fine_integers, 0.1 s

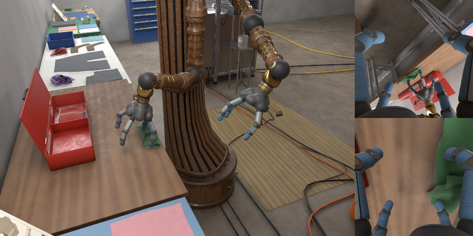R -46 -683 899, -26 -18 -95, 96 3 -27, 168, tips 0 -94 179, 93 0 179, 0 94 179, -93 0 179. L 406 -547 990, -44 -39 -81, 70 -72 -2, 160, tips 0 89 179, 90 0 179, 0 -90 179, -90 0 179. Base. Camera 643 -1505 1599, -41 76 -51, 89 46 -3
-4553,-68326,89938,-20865,-21996,4813,16787,0,-9376,17938,9277,-9,17925,-17,9371,17914,-9344,-16,17910,40635,-54660,99036,25936,10610,-8576,15971,0,8942,17854,8956,9,17894,0,-8989,17872,-9010,-4,17907,0,0,0

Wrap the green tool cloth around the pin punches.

-4495,-68308,90105,-20896,-22018,4823,16596,0,-9272,17938,9274,-9,17915,-17,9336,17915,-9317,-16,17895,40631,-54655,99040,25932,10601,-8570,15949,0,8957,17851,9019,9,17837,0,-8939,17846,-9023,-4,17850,-4,-1,0
